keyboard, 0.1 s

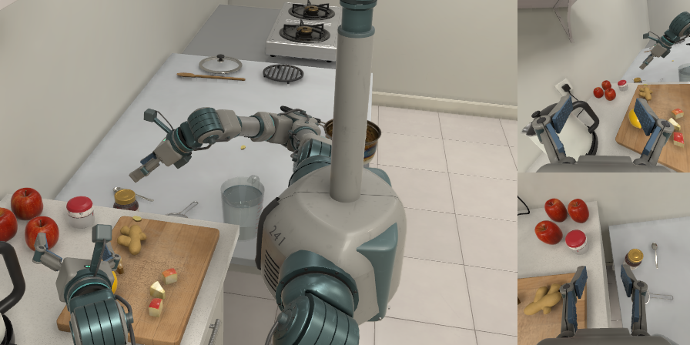R -259 792 1229, -74 66 15, 23 4 97, 56. L -289 651 777, -41 7 91, 84 41 35, 96. Base. Camera 1828, 2 54 84, 100 -3 0

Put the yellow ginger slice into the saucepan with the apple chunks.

R> a2 f5 s8 k1 e2 l3 x7
